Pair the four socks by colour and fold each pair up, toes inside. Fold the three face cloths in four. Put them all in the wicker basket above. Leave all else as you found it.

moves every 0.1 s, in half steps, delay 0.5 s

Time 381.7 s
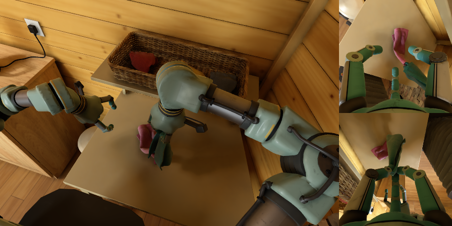C552 R506623331494599516421505439004t500491647i505508645m489506647e569570284 L454644359530586540552450569065t500540647i535480646m465480646e374623346

L503500497498500500500
L505506497497500497500
L509514496491500492500
L513522495486500489500
L518530494481498484500
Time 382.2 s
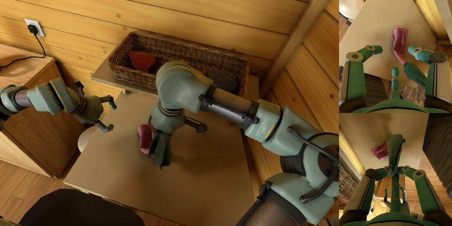C552 R506623331494599516421505439004t500491647i505507645m489506647e569570284 L454644359530586540552450569065t500540647i535480646m465480646e374623346

L522536492478498481500
L526542491472498478500
L528548492469500475500
L533554491467500474500e507590467
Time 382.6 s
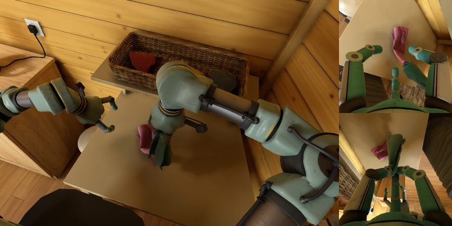C552 R506623331494599516421505439004t500491647i505507645m489506647e569570284 L455646359532587538551451571066t500541647i536480646m465480646e374624346

L533558491465498472500e510594461
L535560489463498472500
L537562490464498470500
L537562492464498470500
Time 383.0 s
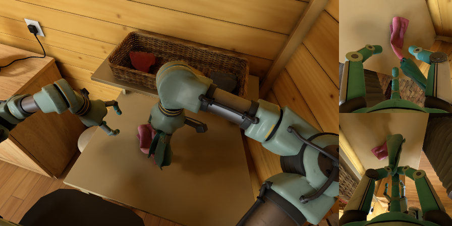C552 R506623331494599516421505439004t500491647i505507645m489506647e569570284 L460653358541587526545456578066t500541647i536480646m465480646e374633343

L535560491464498470500
L533558491465498472500
L533556491467498472500
L531552490469498475500
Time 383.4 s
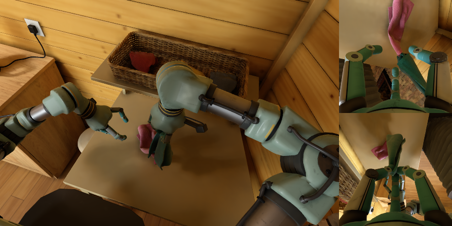C552 R506623331494599516421505439004t500491647i505507645m489506647e569570284 L466662356555583509538466586066t500541647i536480646m465480646e375648337

L528548492473498476500e529556459
L524540493476498480500e528548465
L520534492479498483500
L516524493484498488500
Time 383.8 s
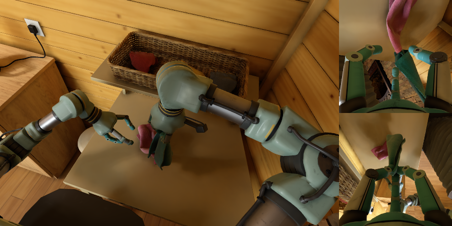C552 R506623331494599516421505439004t500491647i505507645m489506647e569570284 L472672355568573493533479592066t500541647i536480646m465480646e377660330

L511514494490500492500
L505506497
hold
hold
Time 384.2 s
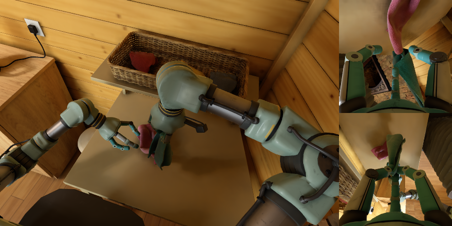C552 R506623331494599516421505439004t500491647i505507645m489506647e569570284 L477680353577561482530490595066t500541647i536480646m465480646e381670323

L500498498
hold
hold
hold
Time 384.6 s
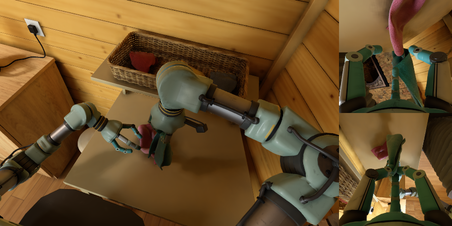C552 R506623331494599516421505439004t500491647i505507645m489506647e569570284 L479683353580556479529494595066t500541647i536480646m465480646e383673320

hold
L502498498
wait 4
L507502495
L516510493
L531522488
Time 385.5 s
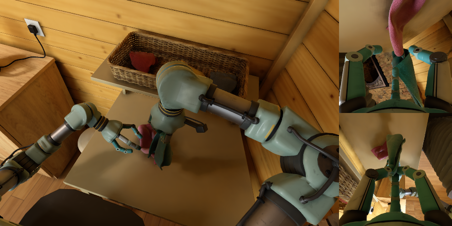C552 R506623331494599516421505439004t500491647i505507645m489506647e569570284 L479683353580556479529494595066t500541647i536480646m465480646e383673320

L540530486
L547532483
L547532483
L544526485
L539524488
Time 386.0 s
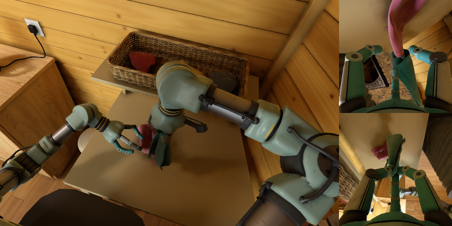C552 R506623331494599516421505439004t500491647i505507645m489506647e569570284 L481684352580556479529494595066t500541647i536480646m465480646e384674320

L535520487
L533518489
L526514491
L520508494
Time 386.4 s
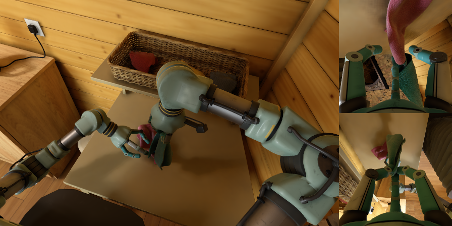C552 R506623331494599516421505439004t500491647i505507645m489506647e569570284 L488690350580556479529495595066t500541647i536480646m465480646e390677318

hold
L505500497
hold
L498498498
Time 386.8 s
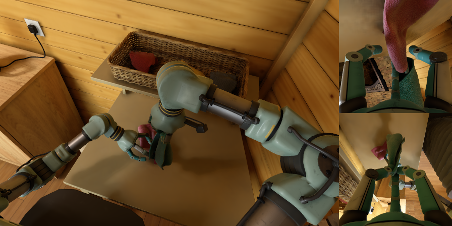C552 R506623331494599516421505439004t500491647i505507645m489506647e569570284 L494694349580556479529495595066t500541647i536480646m465480646e396679316

hold
hold
hold
Lt500497500i497501500m503501500
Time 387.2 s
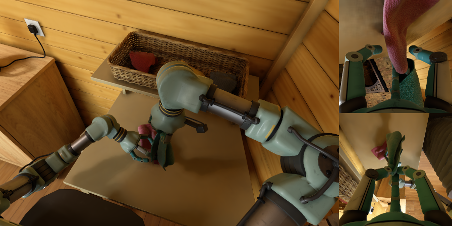C552 R506623331494599516421505439004t500491647i505507645m489506647e569570284 L496695348580557479529494595066t500541647i536480646m464480646e398679316

Lt500495500i496502500m504502500
Lt500495500m504502500
Lt500495500i496502500m504502500
Lt500495500i496502500m504502500
Lt500495500m504502500
Lt500495500i496502500m504502500
Lt500495500m504502500
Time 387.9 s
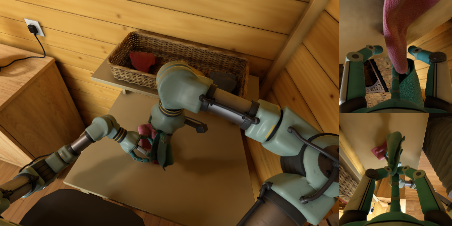C552 R506623331494599516421505439004t500491647i505507645m489506647e569570284 L496695348580556479529494595062t500539647i534481646m466480646e398680316

Lt500495500i497502500m504502500
Lt500495500i497502500m504503500
Lt500495500i497502500m504503500
Lt500495500i497502500m504503500
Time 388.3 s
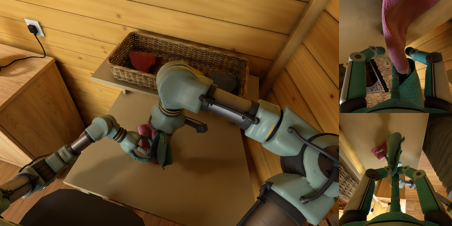C552 R506623331493599516421505439004t500491647i505507645m489506647e569570284 L496695348580556479529494595051t500532647i529483646m471483646e398680316

Lt500495500i497502500m504502500
Lt500495500i497502500m504502500
Lt500495500i497502500m504502500
Lt500495500i496502500m504503500
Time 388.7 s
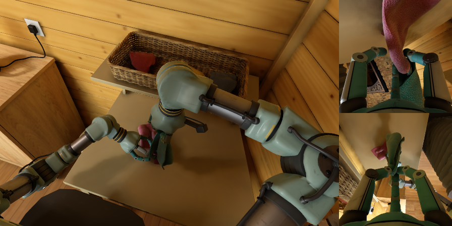C552 R506623331493599516421505439004t500491647i505507645m489506647e569570284 L496695348580557479529494595041t500526647i526485646m475485646e398680316

Lt500495500m504503500
Lt500495500i496502501m504503500
Lt500495500m504503500
Lt500494500i496502500m505503500
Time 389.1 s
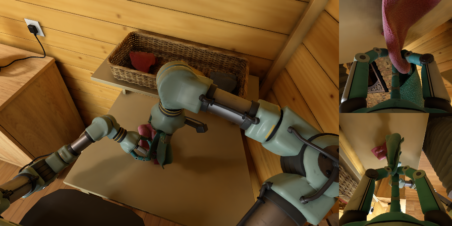C552 R506623331494599516421505439004t500491647i505507645m489506647e569570284 L496695348580557479529494595030t500520647i522487646m479488647e398680316

Lt500494500i495503500m505503500
Lt500494500i495503500m505503500
Lt500493499i495503500m506504499
Lt500492498i494504499m507505498
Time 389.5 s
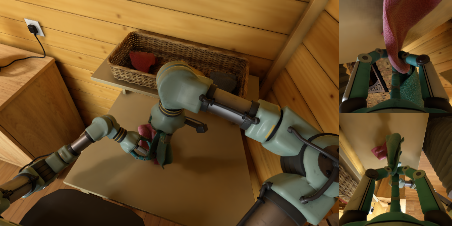C552 R506623331493599516421505439004t500491647i505507645m489506647e569570284 L496695348580557479529494595020t500514647i519489646m484491647e398680316

Lt500497498i493504499m504503498
Li494503498
Lt500483491i481511489m520513488
Lt500470481i467518473m534521473
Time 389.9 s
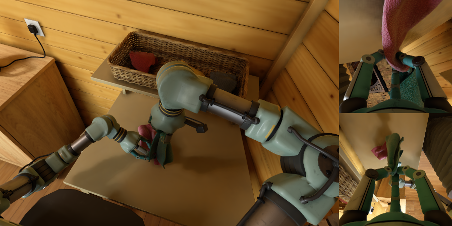C552 R506623331493599516421505439004t500491647i505507645m489506647e569570284 L496695348580556479529494595012t500509648i515492648m487492648e398680316

Lt500462470i458524457m543526456
hold
Lm541526457
hold
hold
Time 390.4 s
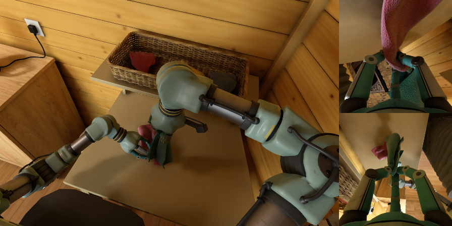C552 R506623331494599516421505439004t500491647i505507645m489506647e569570284 L496695348580556479529494595009t500508648i513493648m488492648e398680316

hold
hold
R498496498 L498498500
L495498503502498500500
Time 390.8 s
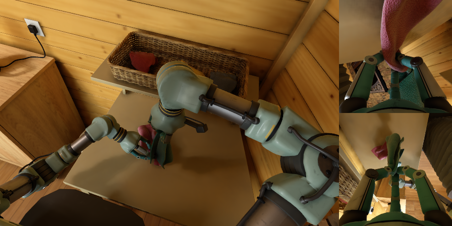C552 R506623331493599516421505439004t500491647i505507645m489506647e569570284 L496695348580556479529494595006t500506647i511492648m490491648e398680316

R500494498 L490500508504498501500
R500492498 L485502513505498503500
L480504518507498504500
R501492496 L479506522509496506500
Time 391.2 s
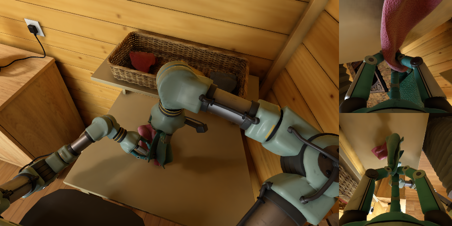C552 R506623331494599516421505439004t500491647i505507645m489506647e569570284 L496695348580556479529495595006t500506647i511492648m490491648e398680316

R501492496 L477506524509496506500e496498501
R501490496 L477506524511496506500
R501490496 L477506524509496506500
R503490497 L477508522509496506500
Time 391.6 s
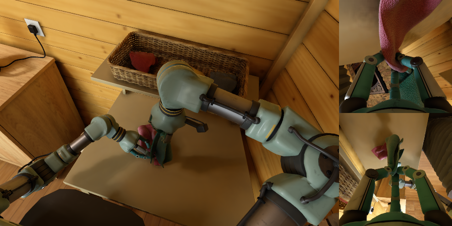C552 R506622331494599516421505439004t500491647i505507645m489506647e569570284 L495696350579558481529493596006t500506647i511492648m490491648e397679316

R503490497 L477506522509496506500
L480506518509496504500
L484504515
R499492496 L488504510503498503500i460525458
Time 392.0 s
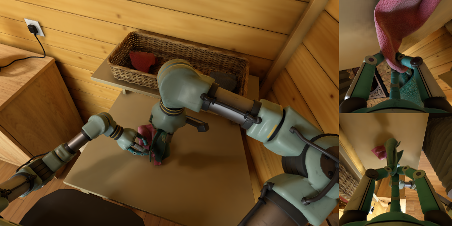C552 R507622331494599516421505439004t500491647i505507645m489506647e569569284 L491697354578561485527489596006t500506647i511492648m490491648e396679316

hold
hold
L498502500502500502500
R500494498
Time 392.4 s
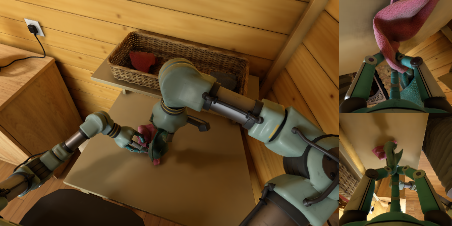C552 R507621331493599516421505439004t500490647i505507645m490506647e569569283 L488698358577563490525485596006t500506647i511492648m490492648e394678317

hold
hold
hold
L496502499
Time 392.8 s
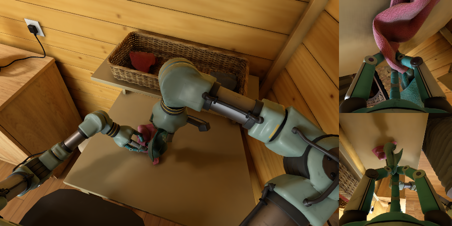C552 R507621331493599516421505439004t500490648i506507646m490506647e569569283 L487698359576564491525484596006t500506647i511492648m490492648e393678317

R499492496 L494504501
R501490496 L490504506
R501488496 L488506510
R501488496 L485508513
R501486496 L485508513
R503486497 L485508513
R503488497 L487504512
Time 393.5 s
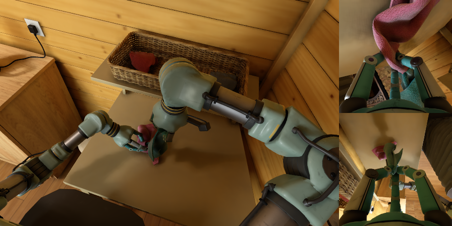C552 R507621331493599516421505439004t500490648i506507646m490506647e569569283 L486698359576564491525484595006t500506647i511492648m490492648e393678317

L490502510
Ri498497499 L492498507
R498496498
hold
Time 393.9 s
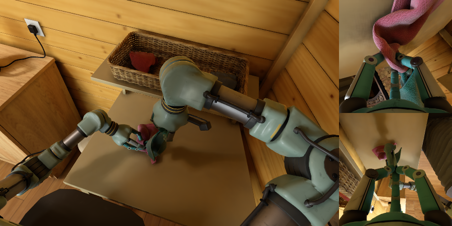C552 R508619331493599516421505439003t500490648i506507646m492505646e569568283 L484699361576564491525484595006t500506647i511492648m490492648e392678317

hold
hold
hold
hold
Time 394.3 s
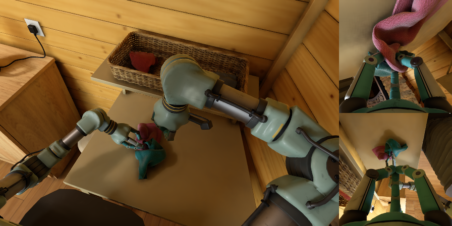C552 R508618331493599516421505439000t500492646i506505645m493504646e570568282 L483700363576565491525484595006t500506647i511492648m490492648e391677318

hold
hold
hold
hold
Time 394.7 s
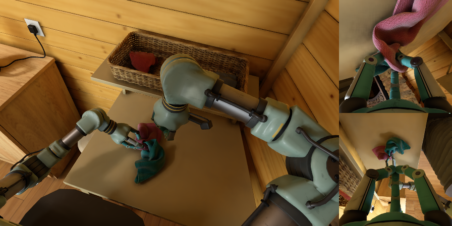C552 R508618331494599516421505439000t500492646i506505645m493504646e569568282 L482700363576565491525484595006t500506647i511492648m490492648e391677318

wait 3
R500506500500498500500t500493500i507503501m494503501
R500514502502496502500t500484500i514507501m487508501
R499530506505494505500t500477500i520511501m480511501
R500544510507494506500t500474500i523513500m477513500
R499560514509492508500t500479500i520511500m481511500
R500572518510490510500t500488500
R497580522512488513500m494504500
R499586524514488513500
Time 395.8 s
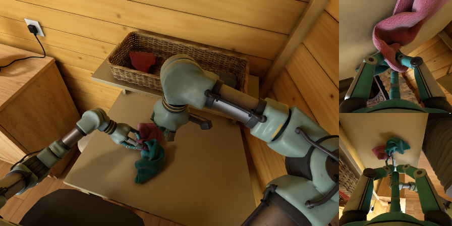C552 R508619331493599516422505438011t500486646i512507646m488507646e570568283 L482700363576565491525484595006t500506647i511492648m490492648e391677318

R497588524514488513500
R497588524514486513500 L496496499
R497582524514486513500 L492494500
R497576522514486513500 L487492501500500498500
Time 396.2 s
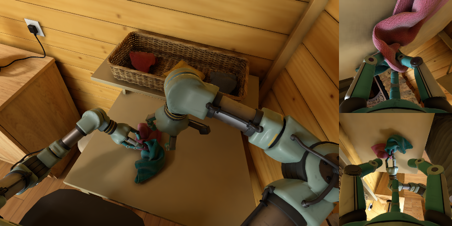C552 R508628334488597519424504435065t500458647i535520646m465520647e573578284 L483700363576565491525484595006t500506647i511492648m490492648e391677318

R495570522514486513500 L485492503
R493566523511486515500 L483490504
R490566527511484517500 L481490504500500498500
R490568528510482519500 L478488506
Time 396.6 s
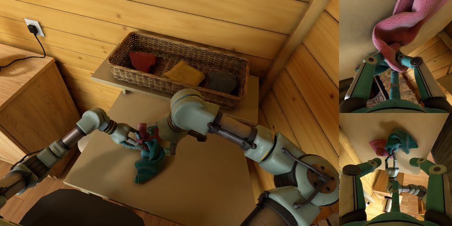C552 R507643338479595525429503430069t500457647i537521646m463521647e577593285 L483700363576565491525484595006t500506647i511492648m490492648e391677318

R490568528512480521500 L476490505498500498500
R488568528512480521500 L478488506498500498500
R488564528514480521500 L478488506
R486560526512482521500 L481490504500500498500
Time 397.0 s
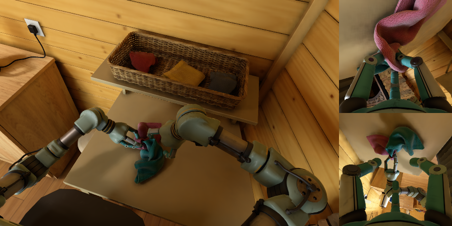C552 R506655343470591529435503424070t500457647i537521646m463521647e580608283 L481699364576564491525484595006t500506647i511492648m490492648e389677318

R489552524510484519500 L481490504
R489544520509486516500 L485492503500500498500
R491532514508488512500 L487492501
R492522509506492510500 L492494500500500498500
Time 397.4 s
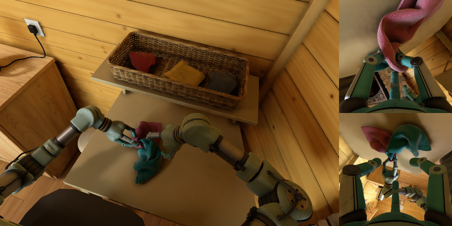C552 R504667348457585530443500418070t500457647i537521646m463521647e580622281 L477698365577563491525484596006t500506647i511492648m490492648e387676318

R495510505
hold
hold
hold
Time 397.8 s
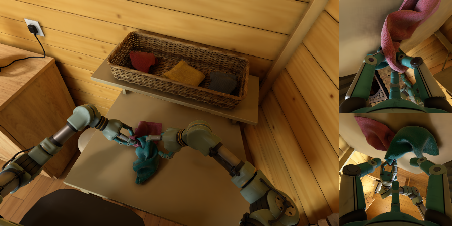C552 R502676352445578530452500412070t500457647i537521646m463521647e578633279 L474697366577563491525484596006t500506647i511492648m490492648e384675318

R498498498t500499500m499500500
R496506501t500493500i506504500m494504500
R491514504
R483528511m495503500
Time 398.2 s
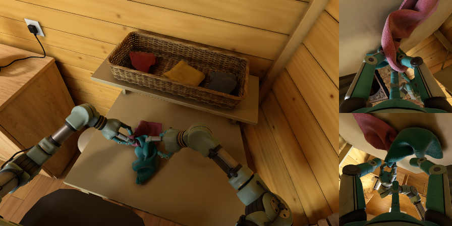C552 R501679354440574530455500411070t500457647i537521646m463521647e577637278 L473696366578562491525484596006t500506647i511492648m490492648e384675318

R478538518
R473544519
R473544519
R472538516
R474534515
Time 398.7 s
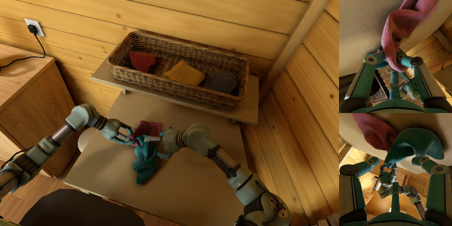C552 R501681354440574530455500411081t500451647i542524646m458524647e577638279 L473696366578562491524484596006t500506647i511492648m490492648e384675318

R473532513
R475528511
R478524508
R483516504
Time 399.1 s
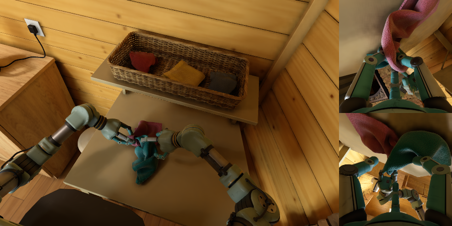C552 R497688358440574530455500411083t500450647i543525646m457525647e572642282 L473697366578562491524484596006t500506647i511492648m490492648e384675318

R489508502
hold
hold
hold
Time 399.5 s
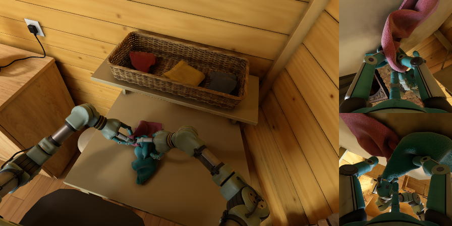C552 R492694360440574530455500411083t500450647i543525646m457525647e568646284 L473696366578562491524484596006t500506647i511492648m490492648e384675318

hold
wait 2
R500496498
hold
hold
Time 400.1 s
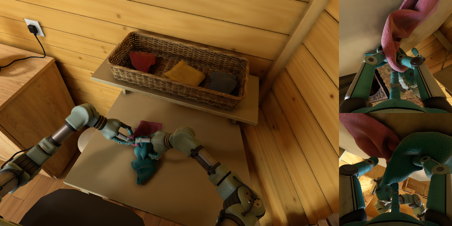C552 R491695361440574530455500411083t500450647i543525646m457525647e566647285 L473696366578562491524484596006t500506647i511492648m490492648e384675318

Rt500505500i496497500m504497500
hold
Rt500505500i496497500m504497500
Rt500505500i496498500m504498500
Rt500505500i496498500m504498500
Rt500505500i496498500m505498500
Rt500505500i496498500m504498500
Rt500505500i496498500m504497500
Rt500505500i496498500m504497500
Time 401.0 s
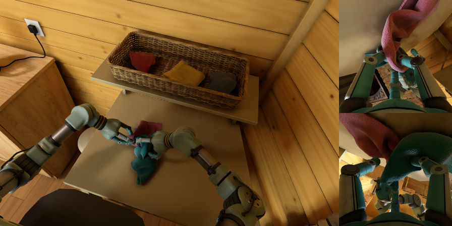C552 R491695361440574530455500411075t500455647i540523646m460523647e566647285 L473696366578562491524484596006t500506647i511492648m490492648e384675318

Rt500505500i496498500m505497500
Rt500505500i496498500m505498500
Rt500505500i496498500m505498500
Rt500505500i496498500m505497500
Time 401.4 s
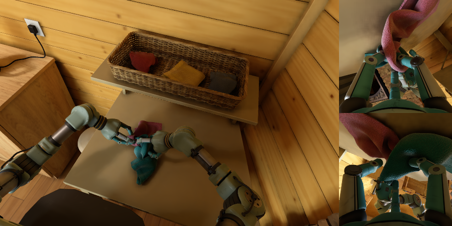C552 R491695361440574530455500411064t500461647i536520646m465520647e566647285 L473696366578562491524484596006t500506647i511492648m490492648e384675318

Rt500505500i496498500m504497500
Rt500505500i496498500m504497500
Rt500505500i496498500m505497500
Rt500505500i496498500m505497500
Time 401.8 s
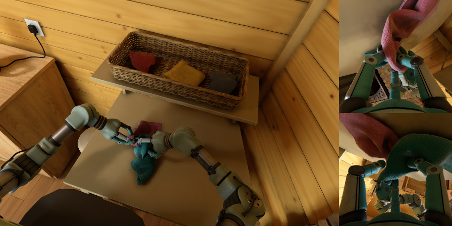C552 R491695361440574530455500411053t500468647i531518646m470517647e566647285 L473696366578562491524484596006t500506647i511492648m490492648e384675318

Rt500505500i496497500m505497500
Rt500505500i496497500m505497500
Rt500505500i496497500m505497500
Rt500505500i496498500m505497500
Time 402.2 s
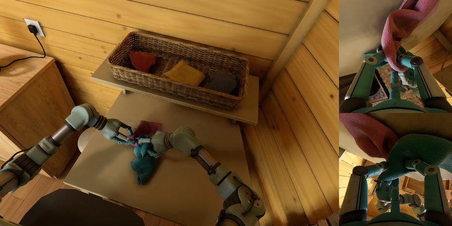C552 R491695361440574530455500411041t500474647i527516647m475514647e566647285 L473696366578562491524484596006t500506647i511492648m490492648e384675318

Rt500506500i495498500m505497500
Rt500506500i495498500m506497499
Rt500506500i495497500m506497500
Rt500506500i495497500m505497500
